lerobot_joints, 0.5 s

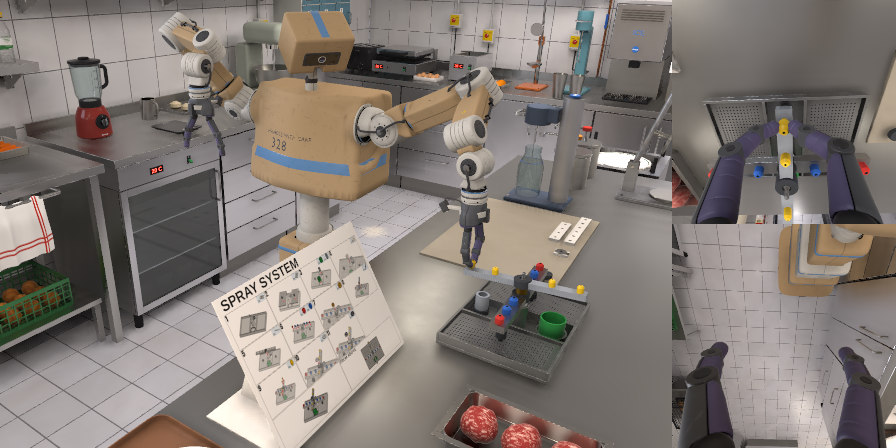R joints 150 26 -109 119 -71 50 92, 287 -193 289, 0 0 -100, 0 100 0, 126, tips 0 -74 146, 0 74 147. L joints 3 121 -25 97 -64 23 95, 237 638 142, 2 8 -100, -100 2 -2, 7, tips 0 12 145, 0 -12 146. Torso joints 549. Base. Camera 1450 1063 774, -76 -51 -40, -56 83 1
{"right_j1.pos": 149.6, "right_j2.pos": 26.4, "right_j3.pos": -109.5, "right_j4.pos": 119.3, "right_j5.pos": -70.8, "right_j6.pos": 49.5, "right_j7.pos": 92.4, "right_grip.pos": 100, "right_thumb_x.pos": 0.0, "right_thumb_y.pos": -74.4, "right_thumb_z.pos": 146.1, "right_index_x.pos": 0.0, "right_index_y.pos": 73.6, "right_index_z.pos": 146.7, "left_j1.pos": 2.9, "left_j2.pos": 120.7, "left_j3.pos": -24.9, "left_j4.pos": 96.6, "left_j5.pos": -63.6, "left_j6.pos": 23.2, "left_j7.pos": 94.6, "left_grip.pos": 6, "left_thumb_x.pos": 0.0, "left_thumb_y.pos": 12.2, "left_thumb_z.pos": 145.5, "left_index_x.pos": 0.0, "left_index_y.pos": -11.9, "left_index_z.pos": 146.2, "t1.pos": 549.5, "forward.pos": 0.0, "left.pos": 0.0, "turn_left.pos": 0.0}

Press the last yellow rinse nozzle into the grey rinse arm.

{"right_j1.pos": 149.6, "right_j2.pos": 26.3, "right_j3.pos": -109.5, "right_j4.pos": 119.2, "right_j5.pos": -70.8, "right_j6.pos": 49.5, "right_j7.pos": 92.4, "right_grip.pos": 100, "right_thumb_x.pos": 0.0, "right_thumb_y.pos": -74.4, "right_thumb_z.pos": 146.1, "right_index_x.pos": 0.0, "right_index_y.pos": 73.6, "right_index_z.pos": 146.8, "left_j1.pos": 3.7, "left_j2.pos": 122.0, "left_j3.pos": -23.2, "left_j4.pos": 110.3, "left_j5.pos": -64.5, "left_j6.pos": 7.5, "left_j7.pos": 106.5, "left_grip.pos": 0, "left_thumb_x.pos": 0.0, "left_thumb_y.pos": -12.9, "left_thumb_z.pos": 131.7, "left_index_x.pos": 0.0, "left_index_y.pos": 26.0, "left_index_z.pos": 121.9, "t1.pos": 549.4, "forward.pos": 0.2, "left.pos": 0.0, "turn_left.pos": 0.0}
